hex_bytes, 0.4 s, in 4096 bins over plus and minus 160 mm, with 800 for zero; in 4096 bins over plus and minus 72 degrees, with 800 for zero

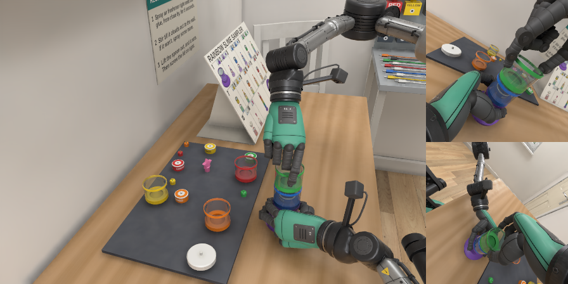R 137 417 550, 0 100 1, -11 1 -99, 33, tips 13 15 124, 15 79 125, 6 45 63, -10 42 56, -22 42 51. L 134 520 563, -2 36 93, 100 -1 3, 39, tips 15 -16 124, 24 -69 125, 6 -73 124, -10 -44 55, -22 -42 51. Base. Camera 558, -2 53 85, 100 4 0

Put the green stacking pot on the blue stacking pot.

7FD80A8028017FFC24D17800800800800800800800800800800800800800800800800800800800800800BE7800800800800800800800800800800800800800800800800800800
